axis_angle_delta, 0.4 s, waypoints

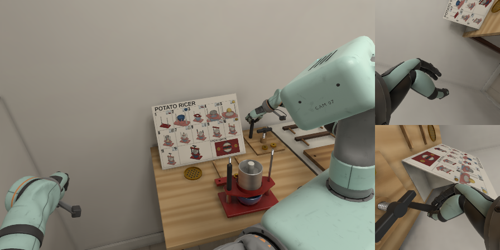R 671 -453 116, 48 -23 -84, 43 90 0, 12, tips 13 23 105, 18 48 106, 3 47 105. L 521 442 271, 40 17 -90, -84 47 -28, 34, tips 12 -16 104, 18 -63 105, 4 -63 105. Base. Camera -83 376 745, 75 -44 -50, -54 -84 -7

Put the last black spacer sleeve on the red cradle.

right position: 0.1 0.0 0.7; gripper: 0.0; thumb: 0.1 1.2 -0.4; index: 0.0 -0.9 -0.3; middle: 0.0 -0.5 -0.2
left position: 0.0 0.0 0.0; thumb: 0.0 0.0 0.0; index: 0.0 0.0 0.0; middle: 0.0 0.0 0.0
base: 0.0 0.0 0.0
